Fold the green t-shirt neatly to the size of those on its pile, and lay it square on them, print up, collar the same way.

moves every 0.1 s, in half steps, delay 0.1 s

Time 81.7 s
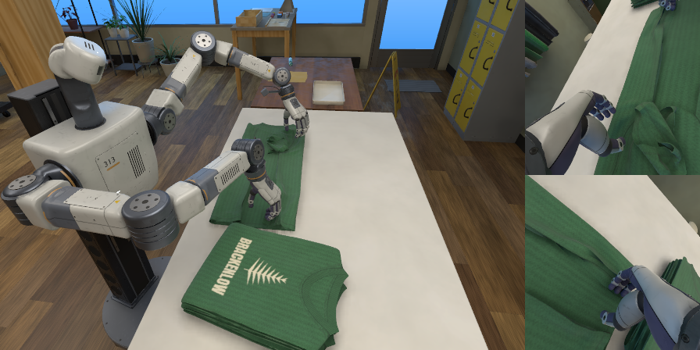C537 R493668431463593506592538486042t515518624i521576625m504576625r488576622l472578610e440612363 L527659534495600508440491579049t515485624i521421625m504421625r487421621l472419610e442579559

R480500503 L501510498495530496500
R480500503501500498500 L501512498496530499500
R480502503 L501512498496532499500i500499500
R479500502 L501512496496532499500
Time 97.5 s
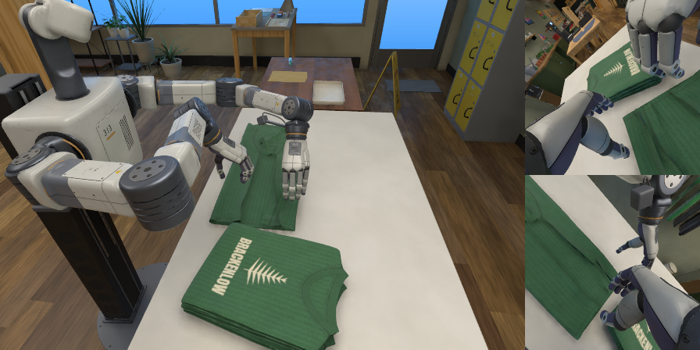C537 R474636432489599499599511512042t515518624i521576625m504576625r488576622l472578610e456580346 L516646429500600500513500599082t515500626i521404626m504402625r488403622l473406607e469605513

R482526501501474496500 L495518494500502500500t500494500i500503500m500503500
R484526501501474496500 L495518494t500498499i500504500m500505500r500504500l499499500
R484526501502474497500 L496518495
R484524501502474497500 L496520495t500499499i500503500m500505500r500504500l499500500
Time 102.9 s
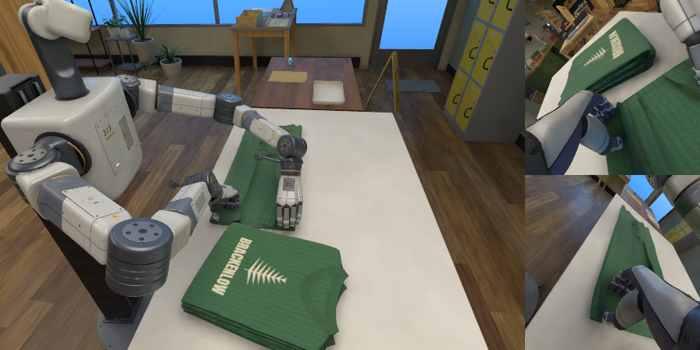C537 R462673432500600501532499595040t515520624i521575625m504575625r488573622l472574609e448599331 L512673425500600499515501599040t515480624i521425625m504425625r488427622l472426609e466619510

Rt501513497i500493499m500496499r500498500 Lt501489498i500506499m500503499r500502500l500502500
Rt501513497i500493499m500495499r500498500l500498500 Lt501488497i500507499m500504499r500502500l500502500
R501506498t501506499m500496500r500497500l500497500 Lt500493499i500505500m500503500r500503500l500503500
Rt500500501i500498500m500498501r500497500l500497500 Lt500499500i500502500
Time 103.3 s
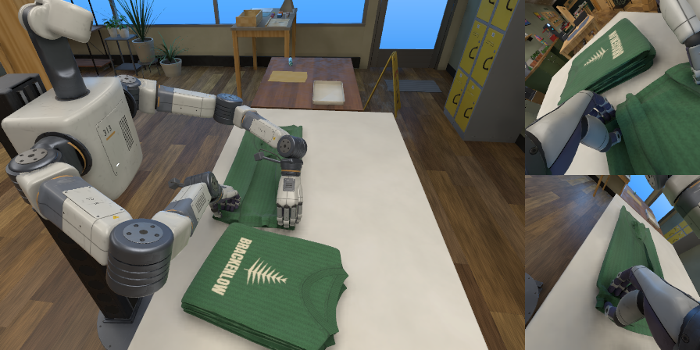C537 R462674433500600501532499595018t516536621i521567624m504569624r488569622l472571609e448600331 L512674424500600499515502599021t516467622i521432624m504430624r488431622l472429609e466620510

R500506497t499495502m500499501r500496500l500496500 L502508501t499503502m500501501r500503500l500503500
R500508497t499495502i500500501 L500510503t499504502r500503500l500503500
Rt499495502r500497500l500497500 Lt500504502i500500501
Rt500495502 Lt500504501r500502500l500502500
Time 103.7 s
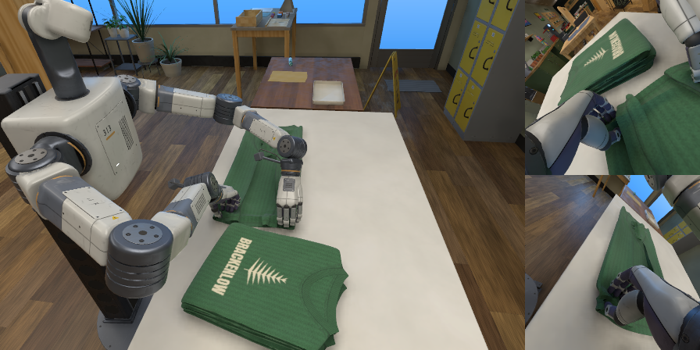C537 R462674433501600502532498595018t516534622i521567625m504568624r488565622l472567609e448600330 L512674424500600498515502599020t515467623i521432624m504431625r488435622l472433609e466620510

Rm500499500l500498500 Lm500501501
Rt500495501i500501500r500501500l500500501 Lt500504500r499500500l501500500
Rt500493501i500502500m500501500r500504500l500504500 Lt500506501i500498500m500499500r500496500l500496500
Rt500491502i500503501m500503501r500506500l500507500 Lt500507501i500497500m500498500r500494500l500494500
Rt500491502i500503501r500506500 Lt500507501r500494500l500494500
Rt499491501i500504501m500503501 L502510501t499507501i500497501
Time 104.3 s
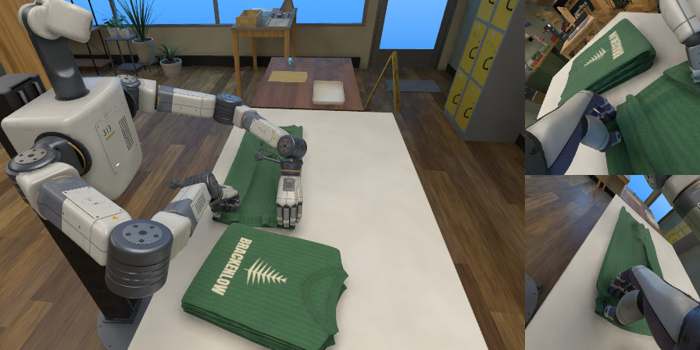C537 R462674433501600502532498595021t515531623i521567625m504568624r488567622l472569609e448600330 L512673424500600498515502599024t515471624i521432625m504431625r488433622l472431609e466620510

R501508498t499490501 Lt499507501i500497501m500498501
Rt500491501i500503500 Li500497501
Rt500496501i500501500m500499501r500498500l500499500 Lt500502501i500500501m500501501r500502500l500502500
Rt501505500i500497500m500499500r500494500l500494500 Lt500495500i500502500m500501500r500506500l500506500
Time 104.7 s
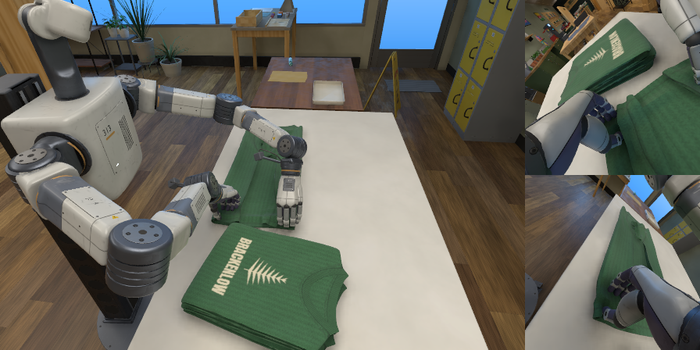C537 R462673433501600502532498595030t515525624i521570625m504570625r488571622l472572609e448600331 L512673424500600498515502599030t515476624i521431625m504430625r487429622l472427609e466620510

Rt501514497i500493499m500497499 Lt501487498i500506499m500503499r500506500l500506500
Rt502522494i500489497m500495498r500496500 Lt501484496i500508498m500505498r500505500l500505500
Rt502519494i500490497m500495498r500497500l500498500 L500510503t501489497m500504499r500504500l500503500
Ri500492498m500496499r500497500l500498500 Lt501494498m500503500l500503500
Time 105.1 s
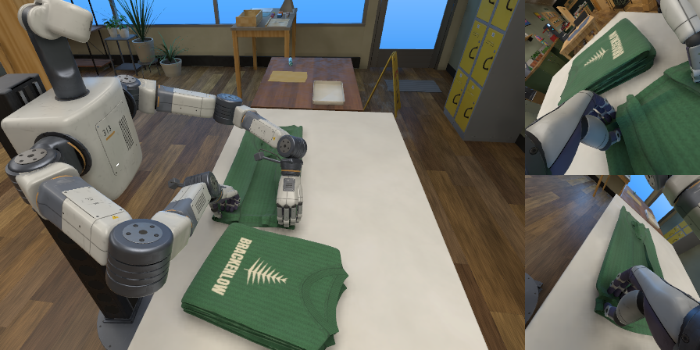C537 R462674433501600501532499595014t516536622i521564624m504567624r488565622l472567609e448600331 L512674424500600498515502599016t515466623i521435625m504434624r487435622l472433609e466620510

Rt500503499i499495499m500498500l500498500 Lt500499500i500502500r500502500
R500506497t500499501i499497500m500499501r500498500l500498500 Lt500501501i500501501m500500501r500502500l500502500
R500508497t500496502i500499500m500500501r500498500l500498500 L502510501t500503501
Rt500494503i500500501r500498500l500498500 Lt500503501i500500501r500502500l500502500
Rr500498500l500498500 Lm500501500r500502500
Rt500495502m500501501r500499500l500499500 Lt500502501i500499500r500501500
